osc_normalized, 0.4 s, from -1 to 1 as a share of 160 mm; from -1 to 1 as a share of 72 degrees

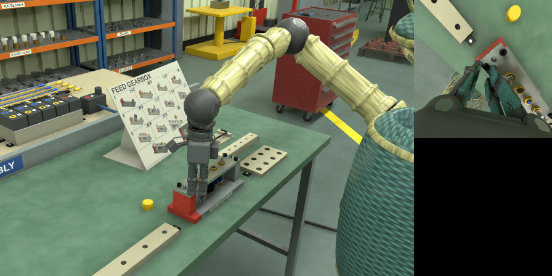R 516 274 932, 1 0 -100, 54 -84 1, 20. Base. Camera -39 1022 1527, 52 -73 -44, -80 -60 4

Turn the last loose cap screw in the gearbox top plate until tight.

[0.009, -0.010, 0.002, 0.004, 0.003, 0.093, 1.00, 0.000, 0.000, 0.000]
